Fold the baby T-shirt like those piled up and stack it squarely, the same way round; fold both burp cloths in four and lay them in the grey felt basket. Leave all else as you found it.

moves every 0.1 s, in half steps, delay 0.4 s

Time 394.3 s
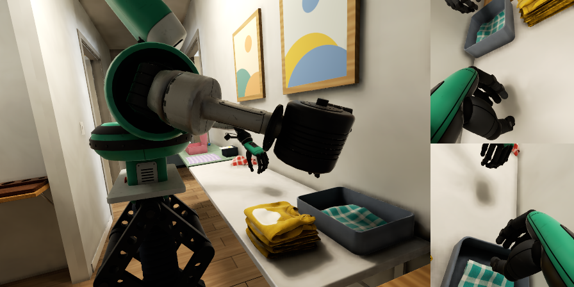C510 R578563426500600499496501600022t515528624i521565625m504566625r487566622l472568609e538515330 L540578494500600500437500577030t515476624i521431625m504431625r487430621l472429609e449510532

B494555500
B493556500
B493557500
B493558501
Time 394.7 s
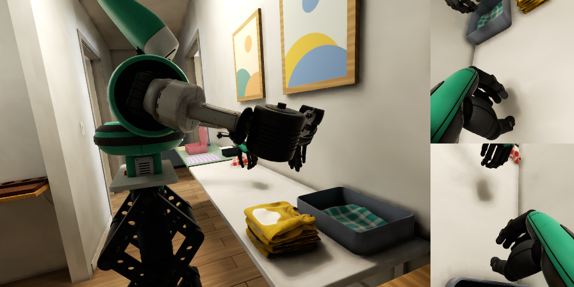C510 R569563446500600499495501600022t515528624i521565625m504566625r487566622l472568609e529515350 L530578514500600500437500577030t515476624i521431625m504431625r487430621l472429609e439510551

B493559501
B493559500
B494558500
B494558500
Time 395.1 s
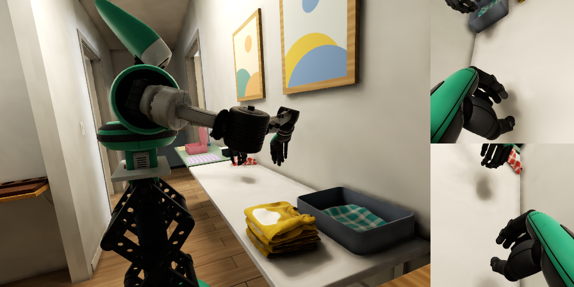C510 R558563469500600499495501600022t515528624i521565625m504566625r487566622l472568609e518515372 L520578536500600500437500577030t515476624i521431625m504431625r487430621l472429609e429510574

B493558500
B493557500
B494555501
B494553501
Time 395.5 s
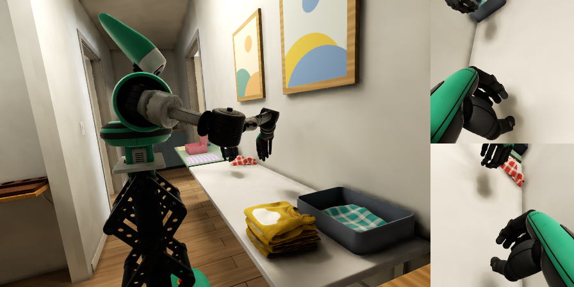C510 R547562493500600499495501600022t515528624i521565625m504566625r487566622l472568609e508515396 L509578560500600500436500577030t515476624i521431625m504431625r487430621l472429609e418510597

B494552500
B494550500
B494547500
B495544500
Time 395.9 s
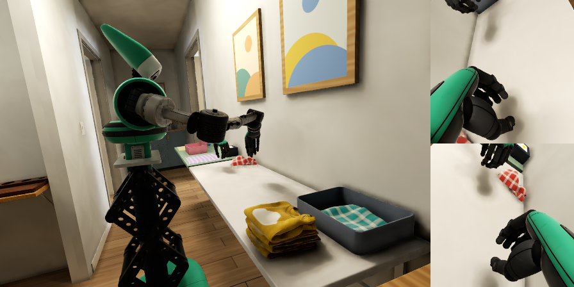C510 R537562515500600499495501600022t515528624i521565625m504566625r487566622l472568609e497515418 L498578583500600500436500577030t515476624i521431625m504431625r487430621l472429609e408510620

B495542500
B495539500
B496536500
B497532501
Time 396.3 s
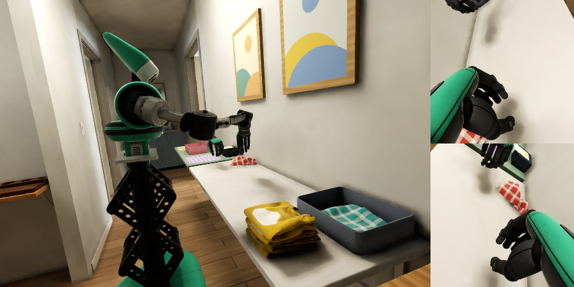C510 R528563535500600499495501600022t515528624i521565625m504566625r487566622l472568609e488515438 L489578602500600500436500577030t515476624i521431625m504431625r487430621l472429609e398510640

B497529500
B497525500
B497521500
B498517500
